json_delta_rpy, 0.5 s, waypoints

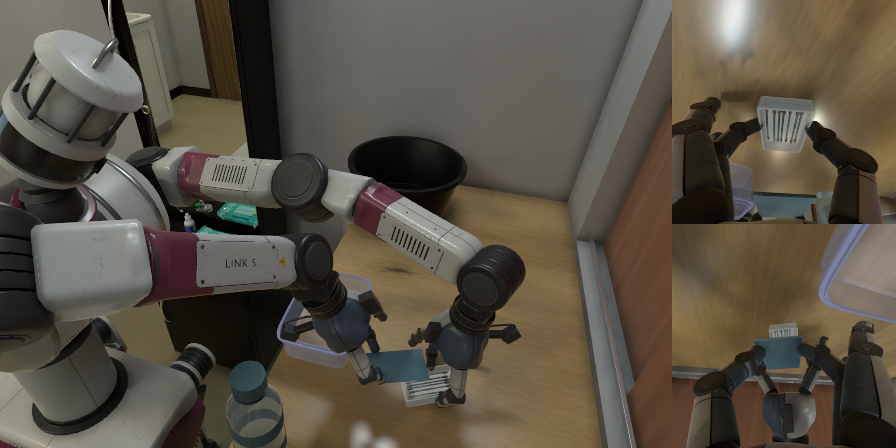R 686 65 893, 44 18 -88, -39 92 0, 36, tips 0 -31 144, 23 84 143, 0 23 145, -23 78 145. L 784 105 828, -17 -6 -98, 39 -92 -1, 49, tips 0 34 144, 23 -77 145, 0 -32 146, -23 -79 145. Camera 768 -352 1462, -26 76 -59, 94 33 0

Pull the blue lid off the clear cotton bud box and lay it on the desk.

{"right": {"position": {"x": -27.7, "y": -11.7, "z": 4.0}, "rotation": {"roll": 0.1, "pitch": 0.2, "yaw": 0.3}, "grip": 0.16, "thumb": {"thumb_x": 0.0, "thumb_y": 21.2, "thumb_z": -7.1}, "index": {"index_x": 0.0, "index_y": 4.9, "index_z": -4.0}, "middle": {"middle_x": 0.0, "middle_y": -32.1, "middle_z": -15.6}, "ring": {"ring_x": 0.0, "ring_y": -0.4, "ring_z": 0.2}}, "left": {"position": {"x": -22.9, "y": 66.1, "z": 70.0}, "rotation": {"roll": 0.0, "pitch": -0.1, "yaw": 0.0}, "grip": 0.27, "thumb": {"thumb_x": 0.0, "thumb_y": -30.0, "thumb_z": -9.6}, "index": {"index_x": 0.0, "index_y": -0.1, "index_z": -0.1}, "middle": {"middle_x": 0.0, "middle_y": 42.5, "middle_z": -17.8}}}
